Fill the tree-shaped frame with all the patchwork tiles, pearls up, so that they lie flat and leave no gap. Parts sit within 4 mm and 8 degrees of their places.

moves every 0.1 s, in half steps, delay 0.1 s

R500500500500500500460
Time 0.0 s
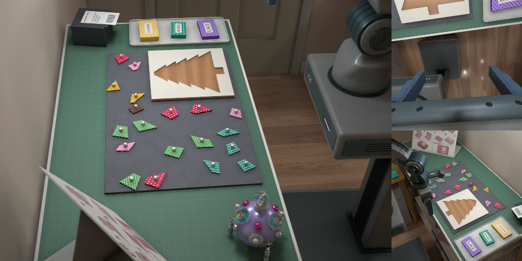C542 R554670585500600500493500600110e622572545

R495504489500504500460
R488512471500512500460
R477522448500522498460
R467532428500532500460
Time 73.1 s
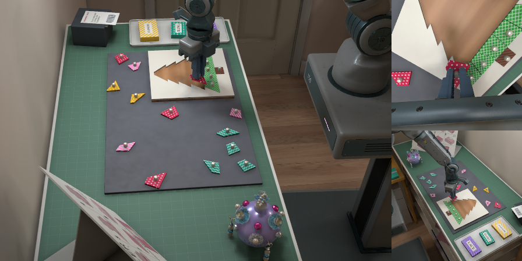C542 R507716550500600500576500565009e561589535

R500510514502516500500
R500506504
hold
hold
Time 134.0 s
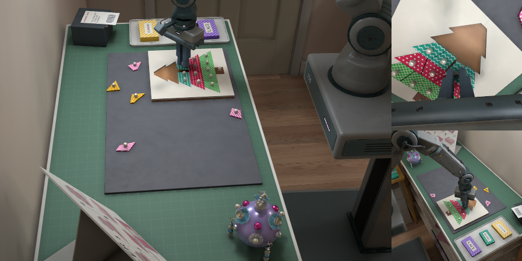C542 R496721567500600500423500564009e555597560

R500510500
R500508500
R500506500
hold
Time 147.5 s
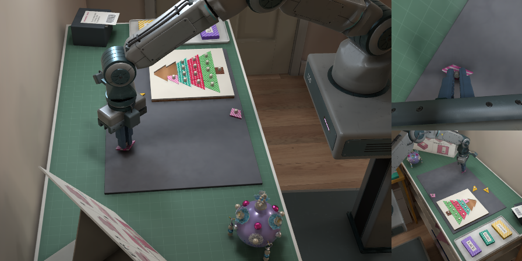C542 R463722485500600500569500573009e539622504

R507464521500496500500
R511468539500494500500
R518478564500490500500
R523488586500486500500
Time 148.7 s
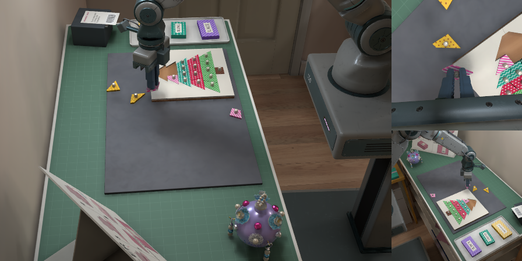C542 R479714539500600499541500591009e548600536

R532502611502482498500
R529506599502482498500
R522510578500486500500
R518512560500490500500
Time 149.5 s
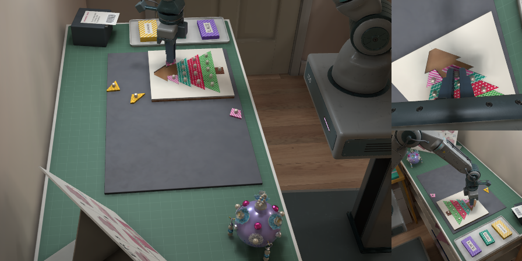C542 R488717569500600500525500597009e550599551

hold
hold
R500506500
R502514500
R502518500
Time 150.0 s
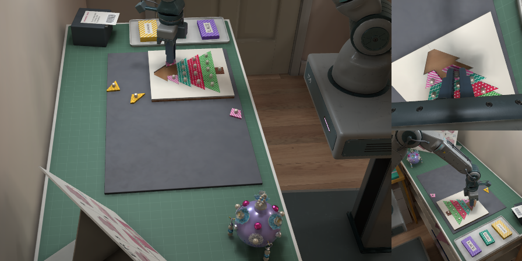C542 R487718569500600500525500597009e549600551

R500516500
R500512500
R500510500
R500508504
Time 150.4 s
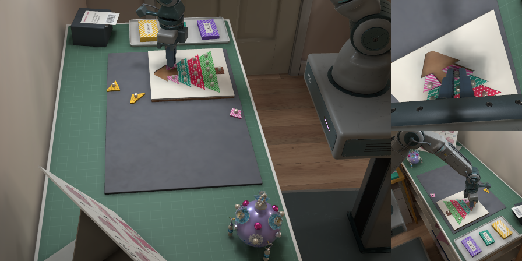C542 R488721569500600500525500597009e548601551

R503506506
R503504506
hold
hold
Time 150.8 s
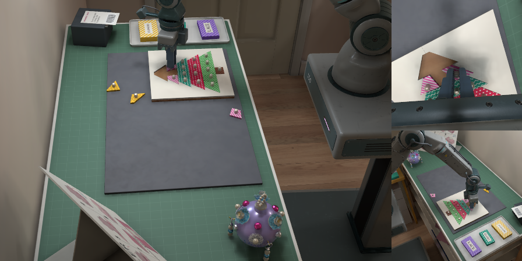C542 R488723570500600500525500597009e548602552

hold
R500500500500500500512
hold
hold
hold
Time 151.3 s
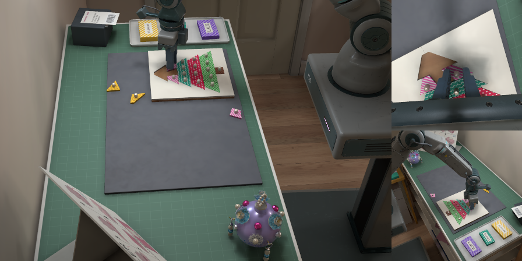C542 R488723570500600500525500597021e548602552

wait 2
R500492500
R502484500
R504476498
R505472493500502500505
R516472482500508500500
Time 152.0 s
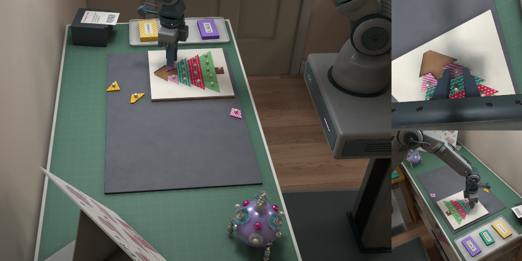C542 R488719570500600500525500597024e550599551

R530478468500514500500
R550484447500520500500
R566490429500528500500
R580494413500536500500
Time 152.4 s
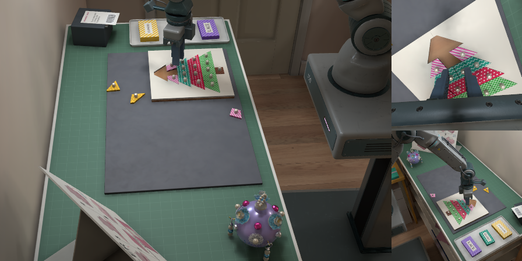C542 R496715561500600500536500593026e557592544

R587498404500540498500
R590500400500540498500
R590500402500540500500
R587502406500538500500
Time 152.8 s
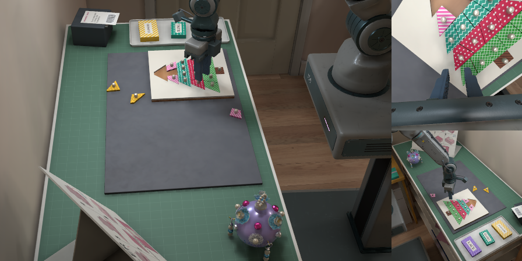C542 R515714540500600500562500579026e569584531

R578506416500534500500
R562510432500528498500
R546512450500520498500
R529510470500512500500
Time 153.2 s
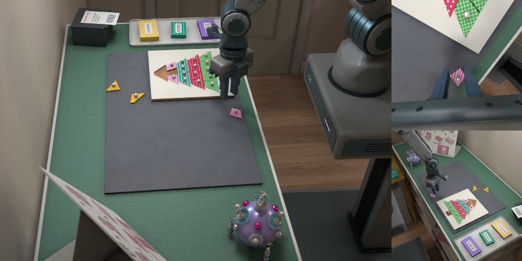C542 R530716523500600500578500562026e576582523

R514508484500506500500
R505504493
hold
hold
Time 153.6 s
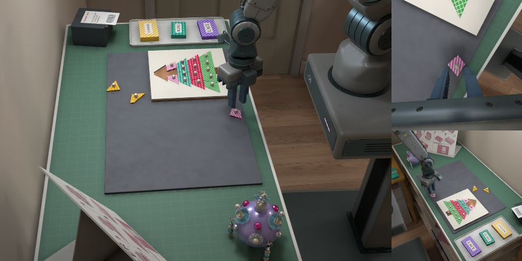C542 R533717520500600500581500559026e576582522

hold
R498514502
R498528502498500500500
R498530502
R500524502
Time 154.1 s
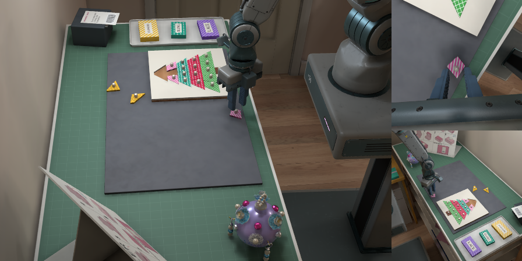C542 R533721520500600500581500559026e572584522

R500516500
R500512500
hold
hold
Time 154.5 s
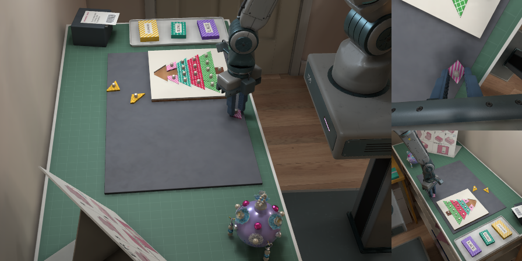C542 R533725520500600499581500559026e569586521

R500500500500500500482
R500500500
hold
R500500500500500500497
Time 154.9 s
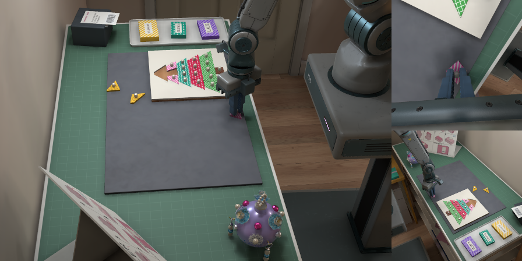C542 R533725520500600499581500559009e569586521

hold
R500500500500500500497
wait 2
R500490500
R500480500
R498470502
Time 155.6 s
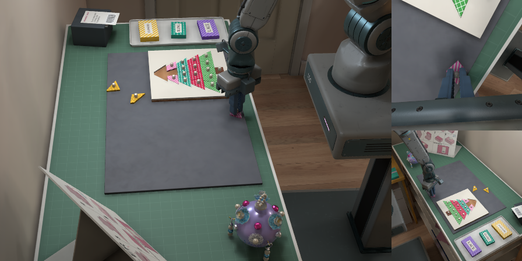C542 R532723520500600499581500559009e571585522

R497464504500496500500
R489464511500484500500
R480470519500472500500
R466480531500456500500
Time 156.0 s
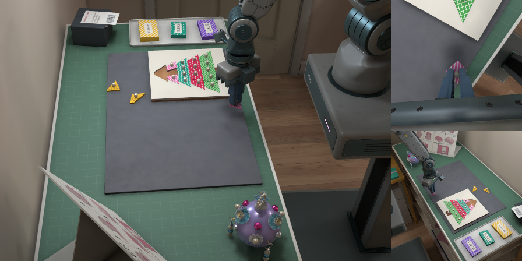C542 R530715522500600499574500568009e576581525

R455488542500442500500
R446496551500428500500
R441500556500420500500
R439500558500416500500
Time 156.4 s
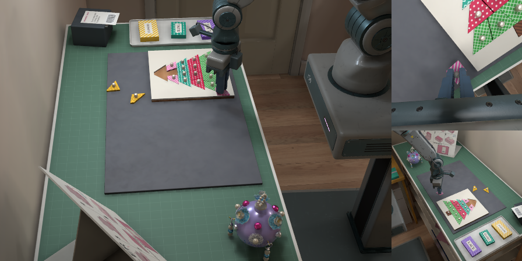C542 R519714533500600499531501595009e571583533

R439500558502416500500
R439500558500416500500e465522541
R437500558500416500500
R437500558500416500500
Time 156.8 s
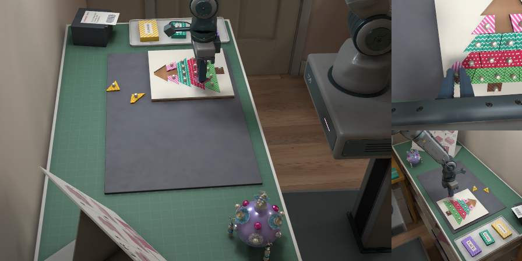C542 R504714547500600500462500593009e563588542

R439500558500416500500
R442504556500420500500
R448508549500428500500
R457512540500442500500
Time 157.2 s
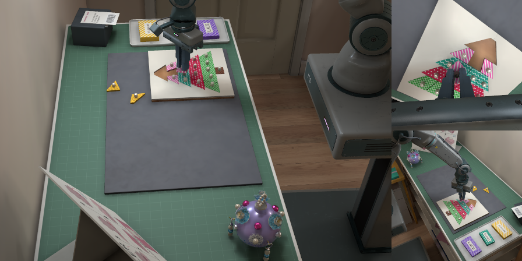C542 R492715559501600500419501558009e556594554

R468512530500456502500
R482512516500474502500
R491510509500486500500
hold
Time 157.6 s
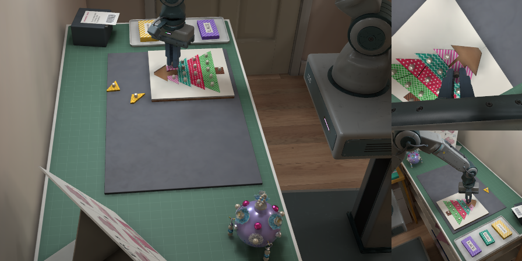C542 R489717562500600500410500543009e553598559

hold
hold
R500506498500500502500
R500512498
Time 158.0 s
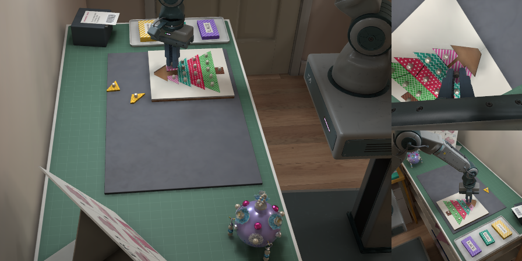C542 R489718562500600500410500543009e553599559

R500516500
R500516500
R500516500
R502512500
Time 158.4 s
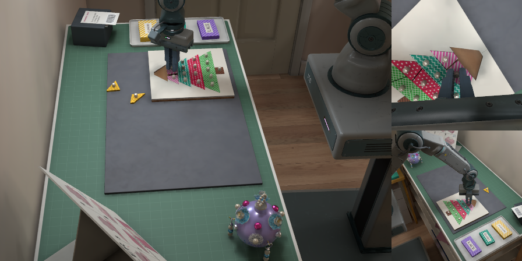C542 R489721562500600500409500543009e551600559

R502508500
R500504500
hold
R500502500
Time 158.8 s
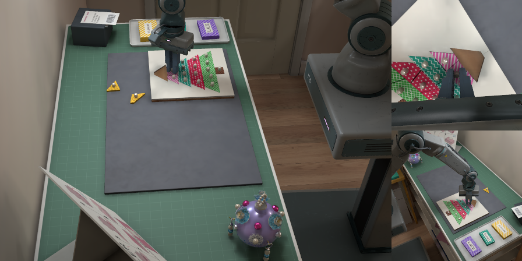C542 R489722562500600500409500543009e551601559

hold
R500500500
R500498500500498500511
hold
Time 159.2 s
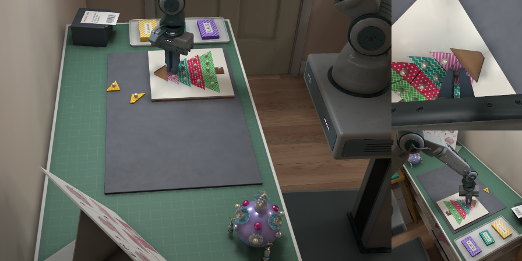C542 R489722562500600500409500542020e551601559

R500500500
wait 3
R500494500
R500486500
R498476498
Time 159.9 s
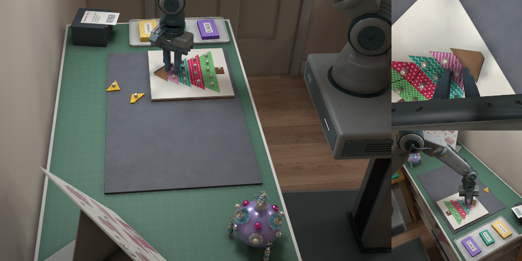C542 R489722562500600500409500542020e551600559

R494472497500500498505
R481474492
R466478486
R445486477
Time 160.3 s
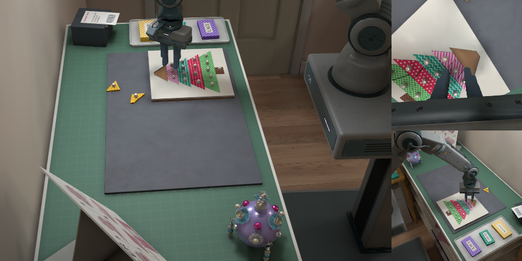C542 R486716561500600500409500542025e551600558

R426492469
R409498463
R400500460
R402504460
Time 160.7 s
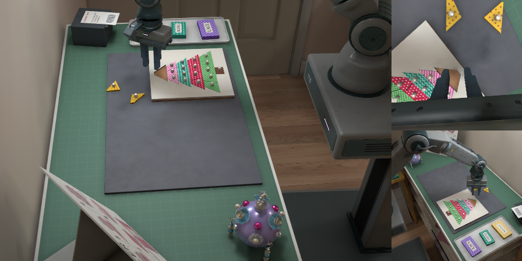C542 R469714554501600500409501542025e541610554

R411506463
R430510471500500502500
R447510478
R468510488
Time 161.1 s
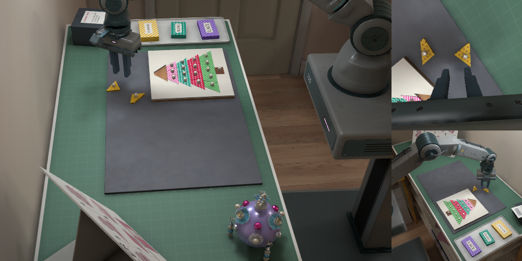C542 R452716547501600500409501542025e532624550

R483508494
R494504497
hold
hold
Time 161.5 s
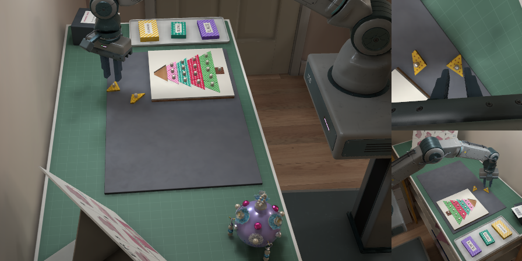C542 R448717546500600500409501542025e530627549

hold
R500512502
R500526502
R502530502502500500500
R500524500
